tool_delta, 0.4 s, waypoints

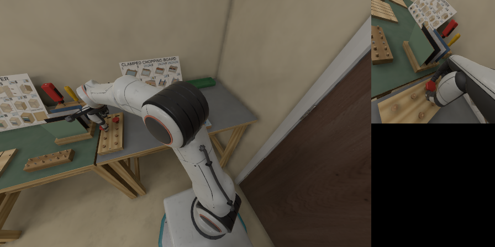R -466 520 468, -1 100 1, -81 -1 59, 17, tips 22 38 176, 22 93 177, 9 62 100, -14 57 89, -30 56 80. Base. Head -19 47. Camera 595, 0 73 68, 100 0 0

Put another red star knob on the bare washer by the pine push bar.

R447443475500500504485t501511498i501490498m500500494r500501495l500501496 B500500500
